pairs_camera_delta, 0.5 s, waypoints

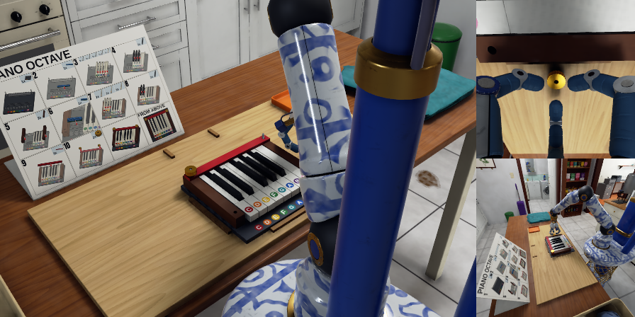R 164 -12 1224, 2 81 59, -16 -58 80, 33, tips 0 -24 133, 21 13 133, -21 13 133. Base. Camera 765, -2 -81 -59

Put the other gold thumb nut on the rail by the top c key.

position x=+1 y=+22 z=+18 rotation rx=+0.0 ry=-0.4 rz=+0.0 thumb thumb_x=+0 thumb_y=+2 thumb_z=+0 index index_x=-1 index_y=-1 index_z=+0 middle middle_x=+1 middle_y=-1 middle_z=+0 | base forward=+0 left=+0 turn_left=+0.0
